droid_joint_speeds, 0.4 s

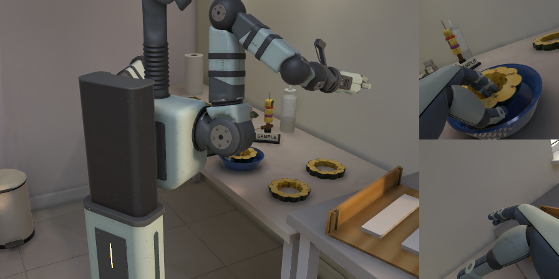R joints 170 -14 -92 142 -72 5 55, 356 -419 438, 92 31 -25, 29 -95 -13, 81, tips 13 -11 103, 20 89 104, 5 90 105, -9 34 55. L joints 106 18 28 111 -23 44 -32, 519 5 43, 22 -55 -80, -95 8 -31, 25, tips 14 -21 104, 20 -58 105, 5 -59 105, -9 -36 47. Torso joints 596. Base. Camera -884 -718 747, 80 47 -37, 51 -86 1

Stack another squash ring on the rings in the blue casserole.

[0.00, 0.00, 0.00, 0.00, 0.00, 0.00, 0.00, 0.00, 0.000, 0.000, 0.000, 0.000, 0.000, 0.000, 0.000, 0.000, 0.000, 0.000, 0.000, 0.000, 0.32, 0.13, 0.07, 0.31, 0.30, 0.04, 0.25, 0.69, -0.001, -0.003, 0.000, 0.000, -0.001, 0.000, 0.003, 0.000, 0.000, 0.000, 0.001, 0.009, 0.000, 0.000, 0.000, 0.000]
